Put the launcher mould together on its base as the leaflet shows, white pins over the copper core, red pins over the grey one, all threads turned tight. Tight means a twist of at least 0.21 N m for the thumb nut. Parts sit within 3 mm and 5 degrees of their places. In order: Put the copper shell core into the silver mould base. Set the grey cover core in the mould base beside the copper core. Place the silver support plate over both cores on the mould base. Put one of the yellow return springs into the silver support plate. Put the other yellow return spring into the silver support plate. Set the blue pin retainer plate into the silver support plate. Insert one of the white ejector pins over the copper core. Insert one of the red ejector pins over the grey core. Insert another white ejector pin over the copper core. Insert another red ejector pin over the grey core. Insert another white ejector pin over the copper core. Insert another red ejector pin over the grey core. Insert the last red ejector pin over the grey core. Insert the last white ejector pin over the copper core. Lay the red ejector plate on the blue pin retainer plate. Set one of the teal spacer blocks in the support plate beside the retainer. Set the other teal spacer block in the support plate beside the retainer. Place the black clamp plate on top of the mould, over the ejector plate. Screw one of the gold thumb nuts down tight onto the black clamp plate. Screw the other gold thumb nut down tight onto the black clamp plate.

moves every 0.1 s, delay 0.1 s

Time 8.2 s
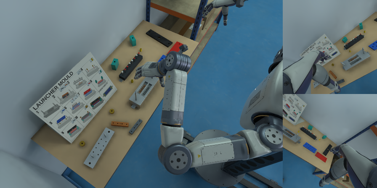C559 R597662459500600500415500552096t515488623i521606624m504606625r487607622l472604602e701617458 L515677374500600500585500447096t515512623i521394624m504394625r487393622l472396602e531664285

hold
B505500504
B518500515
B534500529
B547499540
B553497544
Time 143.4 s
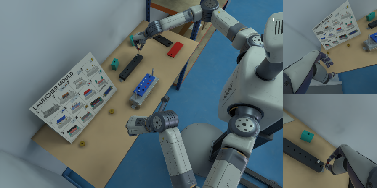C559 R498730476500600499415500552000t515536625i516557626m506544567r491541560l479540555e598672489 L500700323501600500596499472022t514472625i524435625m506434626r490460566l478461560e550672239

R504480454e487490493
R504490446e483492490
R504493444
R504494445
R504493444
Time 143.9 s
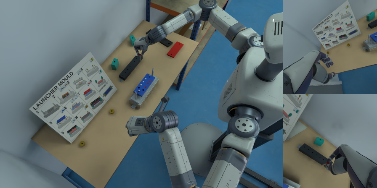C559 R501722451500600500415500552000t515536625i516557626m506544567r491541560l479540555e593667486 L500700322501600500596499472022t514472625i524435625m506434626r490460566l478461560e550672239

R505494444
R505495444e473494478
R505494444t502505498m500500501e471493474
R505494444e472494473
R505495444e471497469
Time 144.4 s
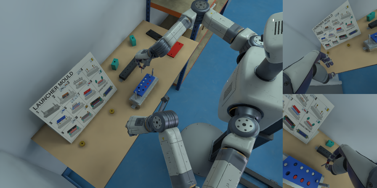C559 R504718421500600500415500552000t516536624i516557626m506544568r491541560l479540555e577664473 L500700322501600500596499472022t514472625i524435625m506434626r490460566l478461560e550672239

R505494445e472496467
R504496450e475498468
R503499459e480499472
R502505474
R501510488
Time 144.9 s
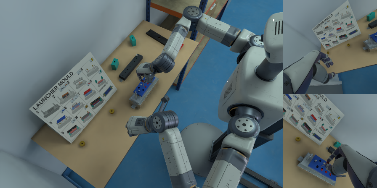C559 R506718398500600500415500552000t516536624i516557626m506544568r491541560l479540555e566663459 L500700322501600500596499472022t514472625i524435625m506434626r490460566l478461560e550672239

R501510497
R500506500
hold
Rt500504499
hold
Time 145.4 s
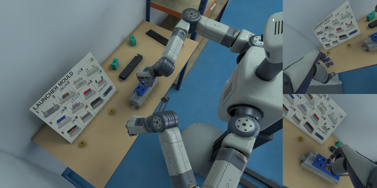C559 R506720397500600499415500552000t516536624i516557626m506544568r491541560l479540555e566665458 L500700323501600500596499472022t514472625i524435625m506434626r490460566l478461560e550672239

hold
R501501500502500503500
R502503500503500505500
R502505500503500506500
R501507500502500505500
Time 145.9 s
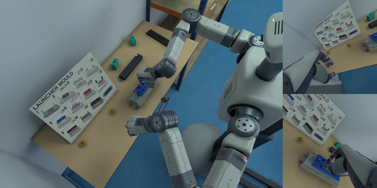C559 R506721397496600502415495552000t516536624i516557626m506544568r491541560l479540555e566665458 L500700323501600500596499472022t514472625i524435625m506434626r490460566l478461560e550672239

R500508500
R500509500501500501500
R500506500
hold
hold
